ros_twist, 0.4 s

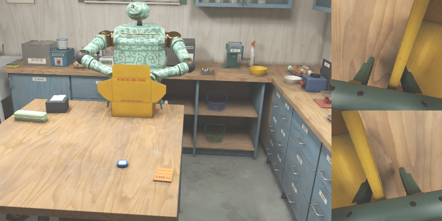R 453 -146 33, -2 -22 -98, -6 -97 22, 52. L 467 138 36, 2 23 -97, -6 -97 -23, 52. Base. Camera 2470 198 764, -94 0 -35, -1 100 2

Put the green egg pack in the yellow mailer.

right_twist: {linear: {x: -0.005, y: 0.019, z: 0.070}, angular: {x: 0.27, y: -0.02, z: -0.01}}
right_gripper: {position: 0.064}
left_twist: {linear: {x: -0.006, y: -0.015, z: 0.070}, angular: {x: -0.28, y: 0.02, z: -0.02}}
left_gripper: {position: 0.061}
cmd_vel: {linear: {x: 0.000, y: 0.000}, angular: {z: 0.000}}
